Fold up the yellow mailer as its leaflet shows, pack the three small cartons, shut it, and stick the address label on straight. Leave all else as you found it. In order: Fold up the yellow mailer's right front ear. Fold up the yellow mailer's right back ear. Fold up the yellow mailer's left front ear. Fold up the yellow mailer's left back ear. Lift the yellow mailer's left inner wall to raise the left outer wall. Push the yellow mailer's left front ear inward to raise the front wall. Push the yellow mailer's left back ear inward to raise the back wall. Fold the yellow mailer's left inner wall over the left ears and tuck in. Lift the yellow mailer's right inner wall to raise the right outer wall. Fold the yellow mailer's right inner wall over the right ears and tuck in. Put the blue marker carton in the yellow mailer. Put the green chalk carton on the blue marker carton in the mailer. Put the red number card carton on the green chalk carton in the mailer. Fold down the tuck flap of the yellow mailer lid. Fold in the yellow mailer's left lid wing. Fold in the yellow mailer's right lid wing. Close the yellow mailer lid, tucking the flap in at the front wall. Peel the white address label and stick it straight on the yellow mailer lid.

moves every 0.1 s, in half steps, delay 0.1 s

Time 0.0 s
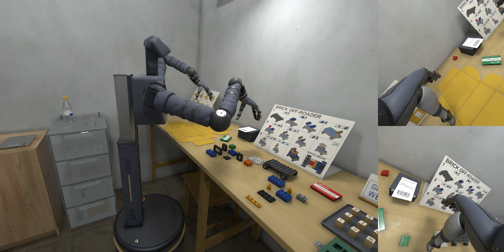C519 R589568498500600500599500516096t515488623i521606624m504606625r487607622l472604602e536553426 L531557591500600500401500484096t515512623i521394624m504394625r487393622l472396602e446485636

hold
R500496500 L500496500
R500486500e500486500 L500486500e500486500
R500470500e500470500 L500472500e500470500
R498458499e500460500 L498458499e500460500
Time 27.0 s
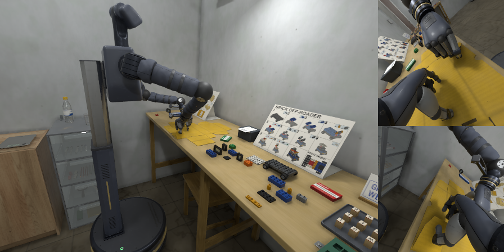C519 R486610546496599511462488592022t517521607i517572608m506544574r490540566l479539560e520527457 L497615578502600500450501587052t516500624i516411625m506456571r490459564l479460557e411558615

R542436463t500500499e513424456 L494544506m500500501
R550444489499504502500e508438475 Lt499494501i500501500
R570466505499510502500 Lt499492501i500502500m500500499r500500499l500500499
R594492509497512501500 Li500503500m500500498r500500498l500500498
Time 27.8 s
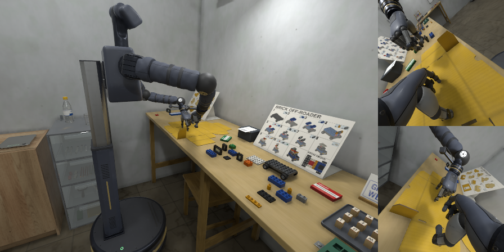C519 R516598540497599512473488595022t517521606i517572608m506544574r490540566l479539560e521517443 L497615578502600500450501587052t516500624i515411625m506456569r490459561l479460555e411558615

R604546510500508500500e492546525
R602548511501506498500e491546533
R594554511498508499500
R582562513498508499500
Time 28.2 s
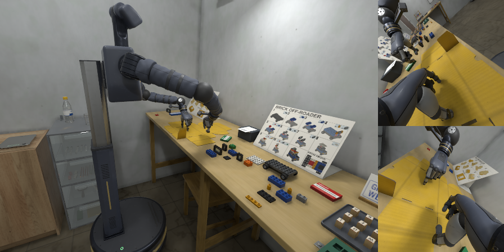C519 R537607541497599512478487597022t517521606i517572608m506544574r490540566l479539560e519527448 L497615578502600500450501587052t516501624i515411625m506456568r490459561l479460555e411558615

R561564514501508498500
R537560517501506498500
R517542518498504499500
R503520522498502499500
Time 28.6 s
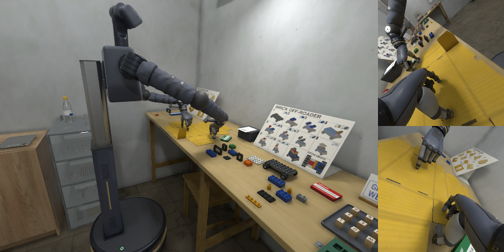C519 R547619544497599513483487598022t517521606i517572608m506544574r490540566l479539560e516538458 L497615578502600500450501587052t516501624i515411625m506456568r490459561l479460555e411558615

R500498519506502500500
R499482515518500504500t500501501
R499468515523500506500
R499464516526500505500
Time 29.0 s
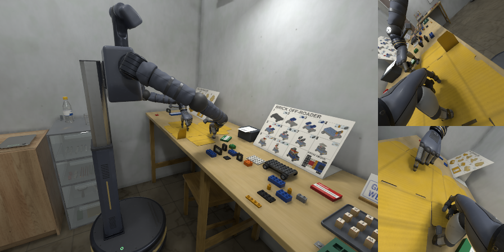C519 R546617546497598520484480597024t516519607i517572608m506544574r490540566l479539560e515540458 L497615578502600500450501587052t516501624i515412625m506456568r490459561l479460555e411558615

R497464522522500503500t501503498e497504478 Lt499490501i500503501m500500499r500499499l500499499
R492468529514500503500t501504498 Li500504501r500499498
R487472538 Lt499489501m500500498l500499499
R485480545497500501500 Li501505501r500499498l500500499
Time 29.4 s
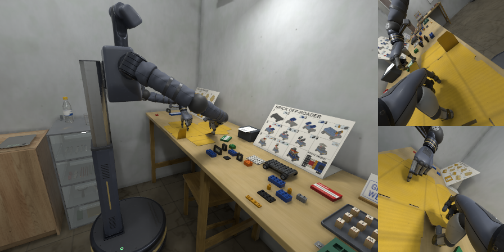C519 R545608549496594532484467593024t517519606i517572608m506544574r490540566l479539560e514540453 L497615578502600500450501587052t516501624i515412625m506456567r490459560l478459554e411558615

R476494557489498501500t500504500 Lt500488501m500499498l500500499
R469508574485498499500 Lm500499498r500499498l500500499
R464526583482500498500 Li501506500l500499499
R465544583478500497500e502480587 Lt500487500l500499499
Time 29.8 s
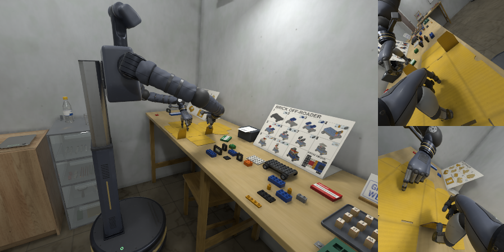C519 R540602559496597526484474595016t518527603i517572608m506544574r490540566l479539560e517535458 L497615578502600500450501587052t515501624i514412626m506455565r490458558l478459553e411558615

R473550573480500497500t499495503e493488589 Lm500500499r500500499
R476540564488500498500t499497502e484500577 Lt500489501i500506501
R480548546492500499500 Lt499491501i500505501m500500501
R490552530 L494544504t499493501i500504501r500501502l501501501
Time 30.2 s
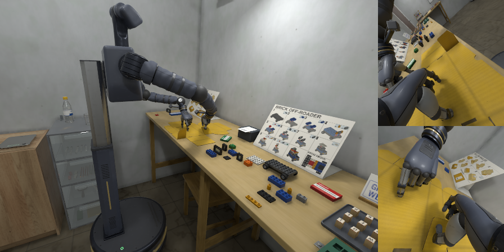C519 R532612573498599513483487598022t516522607i517572608m506544574r490540566l479539560e516533476 L497615579502600500450501587052t516499624i515410625m506455564r490458557l478458552e411558615

R504524508 L494534504t499494501i500503501m500501503r500501503l501501502
R516474484 L494520506t499495501i500502501m500501504r500501504l501501503
R530444462 L494496506i500501500m500501504l501501503
R535442446 L494466504m500500503r500501503
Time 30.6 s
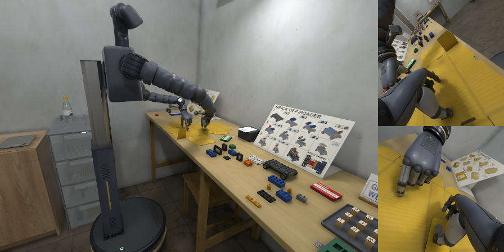C519 R533612572498599512483488598022t516521607i517572608m506544574r490540566l479539560e514534479 L496615579501600500450500587050t516497625i515409626m506456568r490459560l479460555e411558615

R525438451t501500499e527454446 L497454503t500495500i500506500r500500501
R508422475e523442463 L497472501t500502500i500498500m500500505r500500502l500500502
R500438494e515454482 Lr500500502
R499474502 Le503494505
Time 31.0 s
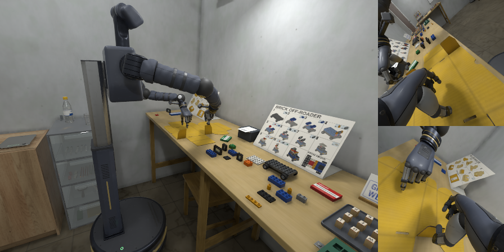C519 R538597564498599512483488598022t517521606i517572608m506544574r490540566l479539560e521523467 L496609579500600500450500587045t515495625i515412626m506457572r490459563l479460557e410556618

Lr500500502l500500502
R502502501
Lr500500502
Lr500501501l500501501
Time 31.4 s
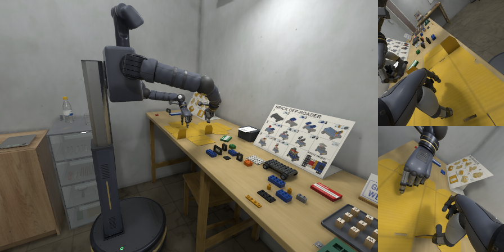C519 R538596564498599512483488598022t517521606i517572608m506544574r490540566l479539560e521521467 L496609580500600500450500587049t515497625i515409626m506457574r490459565l479460559e410555618

hold
L498502499
R500502500
hold
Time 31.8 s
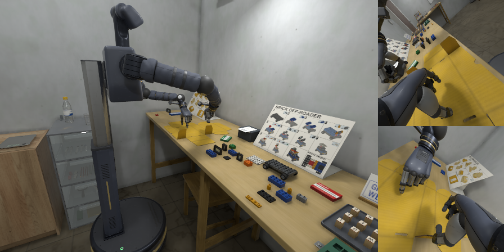C519 R538596564498599512483488598022t517521606i517572608m506544574r490540566l479539560e521521467 L496609579500600500450500587049t515497625i515409626m506457574r490460566l478461560e410555618

hold
R492498497t500499500i500501500 L500498506t500502500
R456492485494492498500t498491505i498509505 L509486543495494496500t500498497i500507490
R419486472491482497500t498487512i498516516 L519472582490486492500t500492491i500511484
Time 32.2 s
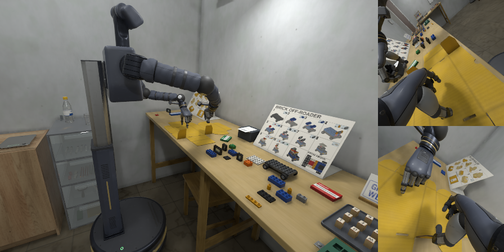C519 R536596564498599511483489598023t517521606i517573608m506544574r490540566l479539560e521521466 L496609581501600500450501587049t515498625i515410625m506457574r490460566l478461560e410555619

R401492469489478496500t499485516i499513516e510448484 L520466602488484492500t500489484i501510483
R400506472490480499500t501491512e506458500 L522470604488484492500t501490485i502509491
R406534483494482500500t503494506i501503503 L525488601491482495500t501490490i501503497
R420558492497486501500t501498502i500502501 L527512600497480497500t500496496i500504500
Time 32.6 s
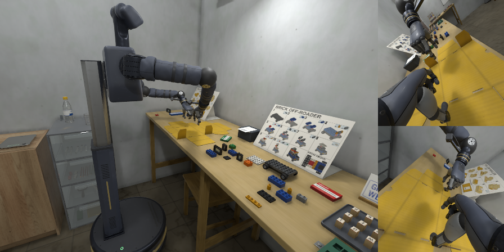C519 R516595557499600504468496595047t516504623i515589625m506544574r490540566l479539560e523511464 L501602602507599491440511579029t516485609i516425608m506457574r490460566l478461560e408551622

R453546497499492502500 L530530599498480499500t500496499i500502500
L529534590500480500500t500499499i500502499
Rt498500500 L517522554t501494499i501505498m500500498r500499498l501499498
L504508518503496499500t500501500i500502500m500500499r499500500l501500500
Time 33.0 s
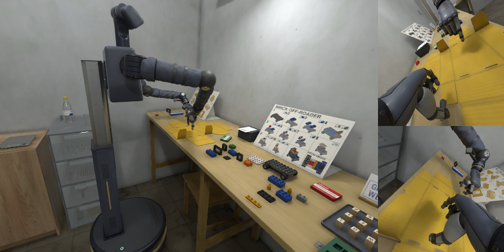C519 R507603557498600503463496593049t516503624i515591625m506544574r490540566l479539560e523514466 L507608622509599491430513570023t516480606i517427607m506457574r490460566l478461560e414550621

Lt500498499i500504499m500500498r500500499l500500499
Lt500501500i499498501m500500501r500500501l500500501
hold
R500500500 L501502498
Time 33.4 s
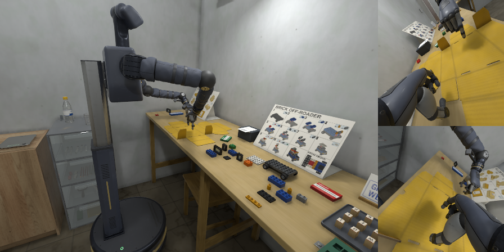C519 R507603557498600503463496593049t515503624i515591625m506544574r490540566l479539560e523514466 L507608623509599492429513570020t516478606i517429607m506457573r490460565l479461559e415550621

L503502499i500499500
hold
hold
hold
R498534506497494497500 L500508500
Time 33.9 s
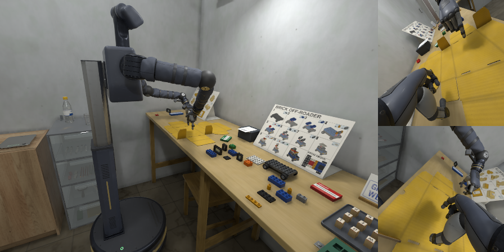C519 R507603557498600503464496593049t515503624i515591625m506544574r490540566l479539560e523514466 L507608622509599492429512570021t516478606i517428607m506457574r490460566l479461560e415550621

R499566510495488496500 L503516499
R497566509496490499500 L503520499
R501546504498494499500e488534517 L502520501
R499532502 L500526500
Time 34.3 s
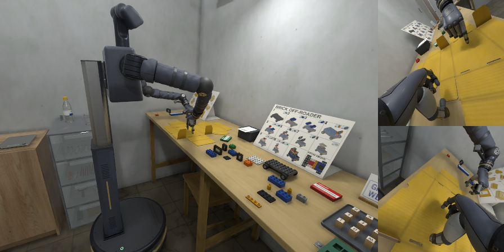C519 R507613558499600500458499591049t515503624i515591625m506544574r490540566l479539560e520523470 L508611622509599492429513570021t516478606i517428607m506457574r490460566l479461560e416551620

R498526499 L499534496
R497536495t499501500 L502538494
R500546494 L508536494
Rt499503501 L513524492
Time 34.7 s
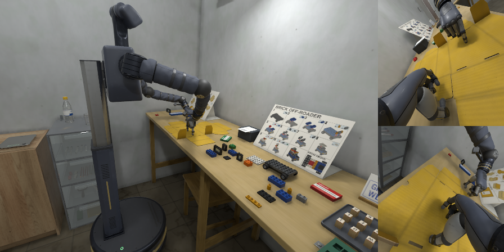C519 R507615559500600501457499590051t515500624i515589625m506544574r490540566l479539560e519525472 L507617621510599492429513570021t516478606i517428607m506457574r490460566l479461560e419552617

R501548490t499505501i500503500 L516510489498500499500
L514492490492500493500
R501548490t499506501i500504500 L511476493484500486500
Rt499507501i500505500 L510466497482500483500
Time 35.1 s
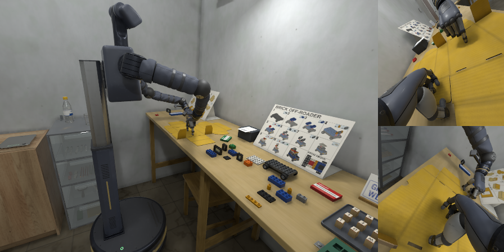C519 R507615559500600501457499590052t515499624i515588625m506544574r490540566l479539560e519526472 L509618618512599490430516569022t516479606i517428607m506457574r490460566l479461560e420554615

Rt499508501i500505500 L510466495482500483500
L513468492485500489500
Rt498509501i500506500 L515472488492500493500
L520476479498500499500
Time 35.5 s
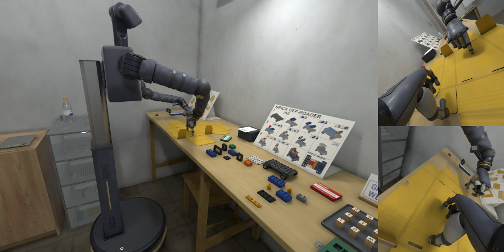C519 R507615559500600501457499590051t516500624i515589625m506544574r490540566l479539560e519526472 L510610616523595478432532566022t516479606i517428607m506457574r490460566l479461560e416555616

Rt498509501i500506500 L525484470503500505500e502492507
Rt498509501i500506500 L534494457507500511500e514490503
Rt498510501i500506500 L539504446512500515500e525494496
L542514438514500515500e534498488
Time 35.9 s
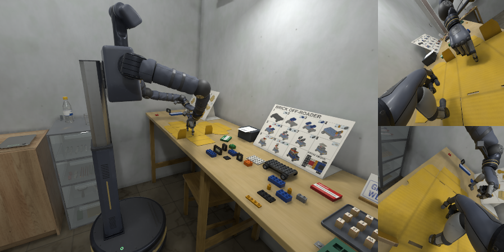C519 R507615559500600501458499591051t516501624i515590625m506544574r490540566l479539560e519526472 L514605608521596480432529567022t516479606i517428607m506457574r490460566l479461560e416554616

L543520441514500515500
Rt498510500i500506499 L539534446511500512500
Rt498507500i500504499 L534546455508500509500
Rt499508500i500496500m500500499r500500499l500500499 L525556468
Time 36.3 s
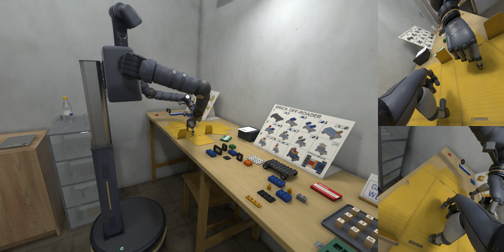C519 R507615559500600501458499591050t516502624i515590626m506544574r490540566l479539560e519526472 L521609595511599490430515569022t516479606i517428607m506457574r490460566l479461560e424554612

Rt499510501i500492501m500500497r500500497l501500497 L518546485
Rt499508501i500494501 L499500515
Rt499507501i500497501m500500497r500500497l501500497 L486448542
Rt499507501i500498500m500500497r500501497l500501498 L478426560
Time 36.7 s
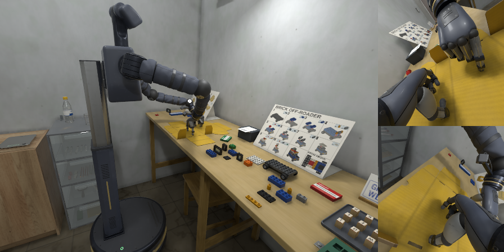C519 R507615559500600501457499590051t516500624i515589625m506544572r490540564l479539557e519526472 L523615591509599491429513570022t516479606i517428607m506457574r490460566l479461560e428556608

Rt499506501i500499500r500501498 L474432557
Ri500501500m500500499r500501500 L468442538499504502500
Rt499506501m500500501r500500501l500500501 L457454515499508502500e453480539
Rm500500502r500500502 L434478503499512502500
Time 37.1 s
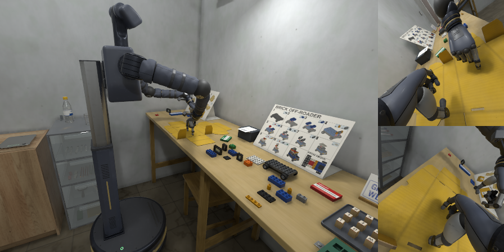C519 R507615560500600501457499590052t516498624i515587625m506544569r490541561l479540555e519526472 L516599601510599492430513570022t516479606i517428607m506457574r490460566l479461560e419551618

Rl500499502 L411502502499514502500
L403520501499514502500
Rm500500501 L404530501497512501500
Rt499507501i500500501 L408538498497508501500
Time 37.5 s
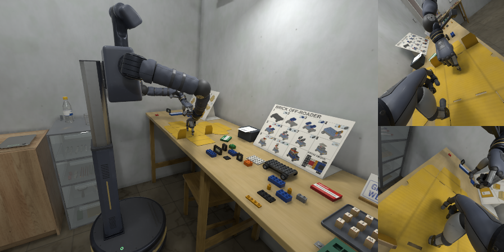C519 R507615560500600501457499590052t516499624i515588625m506544571r490541563l478539557e519526472 L497597600509599492437512577022t516479606i517428607m506457574r490460566l479461560e403549625

L408544496499508502500
Rm500500499r500500499l501501499 L411544495499508502500
Rt499508501i500499501 L413548496499508502500
Rm500500498 L423556495499508502500
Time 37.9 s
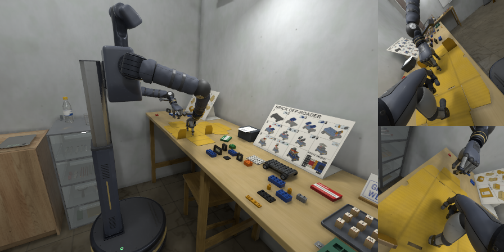C519 R507615560500600501457499590052t516499624i515588625m506544571r490541563l478539557e519526472 L476605599508599491442512580022t516479606i517428607m506457574r490460566l479461560e384548627

Ri500498500r500500499l500500499 L439562492497508501500e459492497
Rt500509501m500500498r500500498 L465560492497506501500e479504493
Rr500501498l500500498 L485554493499504502500
L503534486
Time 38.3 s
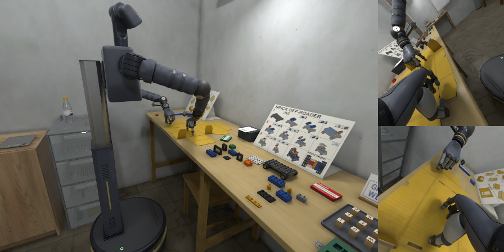C519 R507615560500600501457499590052t515499624i515588625m506544569r490541562l479540556e519526472 L461616597508599490446513583022t516479606i517428607m506457574r490460566l479461560e374547626

Rm500500499 L513510486
L515490488491500495500
Rt499508501i500499501 L515474488479500489500
Rl500500501 L513464487475500487500
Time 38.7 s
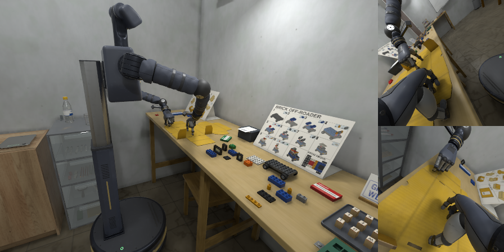C519 R507615560500600501457499590052t516499624i515587625m506544568r490542561l479540555e519526472 L461619595509599488447515584024t516481608i517428607m506457574r490460566l479461560e374548625

Rt499510501i500499501m500500501 L516462484477500488500
Rt499511501i500498501m500501500 L518464477482502490500t501495498
Rt500513501i501496501m500500499r500500499l500501499 L523468470487502494500
Rm500500497r500500498l501501498 L526478460496500501500t500494498
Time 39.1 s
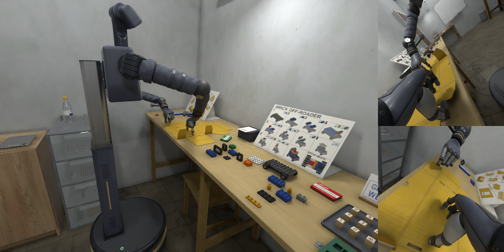C519 R506615560500600502457499590052t515498624i515586625m506544568r490542561l478540555e519526472 L462610593518595475449531580025t516482607i517428607m506457574r490460566l479461560e371548624

Rm500500497r500501497 L531486451503500505500
Rl500500498 L538502437508502509500t500494499
L546518427509502511500t501496500
L549536424513500513500
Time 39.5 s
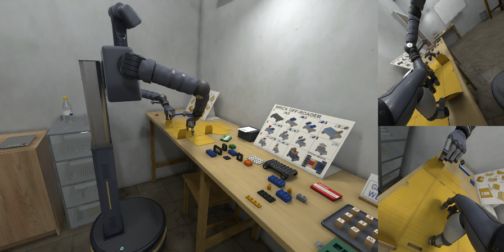C519 R506615560501600502457499590052t515498624i515587625m506544565r490542558l479541553e519526472 L466603585517596478449528581018t516475603i517428607m506457574r490460566l479461560e373547625

L546542431514500513500t502506504
Rt500510501i500496500 L543532443512500508500t501504502
Rt499508501i500498500m500500501r500499501l501500501 L533540452509500505500t500503502
R501548490t499507501i500499500m500500502r500499502l501500502 L524548466505500504500t500503501
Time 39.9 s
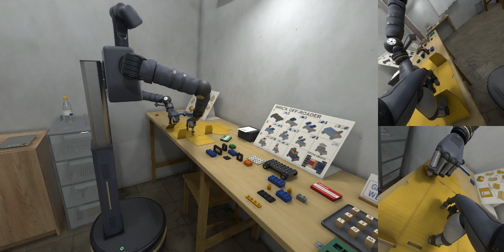C519 R507615560500600501457499590052t516499624i516588626m506544565r490542558l478541552e519526472 L474610570508599488447515584019t517476606i517428607m506457574r490460566l479461560e386555621

Ri500500501m500500503r500499503l501499503 L518544483
Rt499506501m500500504r500499503 L504502508
Rt499507501l500499502 L491456533
Rt499508501i500499500l500500501 L481442555t499501500
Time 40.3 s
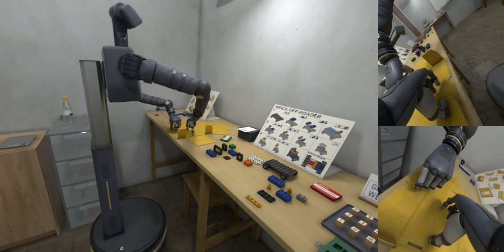C519 R507615560500600501457499590052t516499624i515588626m506544568r490541561l479540555e519526472 L476616566507599490447512584022t517479607i517428607m506457574r490460566l479461560e389559618

R501548490t499509501i500498500 L477446562t499500500
Rt499510501i500497500m500500499r499501499l500501499 L485438544e476452534
Rm500500498 L497432520
Rr500501498 L506454506
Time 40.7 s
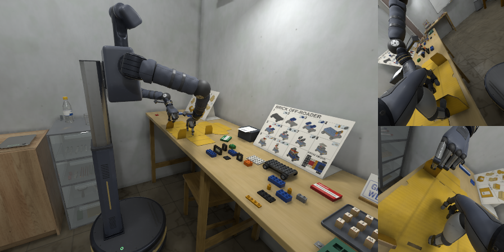C519 R507615560500600501457499590052t516499624i515587625m506544570r490541561l479540556e519526472 L470602576508599490447512584022t516480607i517428607m506457574r490460566l479461560e383549626

Rm500500498l501500499
hold
hold
Rt499509501i500498501
